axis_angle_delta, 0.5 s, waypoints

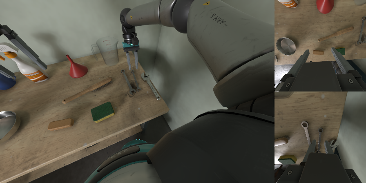R 477 -170 59, -28 3 -96, -13 -99 0, 30. L 410 210 235, 0 0 -100, 0 -100 0, 80. Camera 75 -28 434, 51 -21 -83, -39 -92 0

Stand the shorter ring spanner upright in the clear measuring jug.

right position: -0.3 0.0 -4.8; rotation: 0.13 0.99 0.06 1.4
left position: 0.0 0.0 0.0
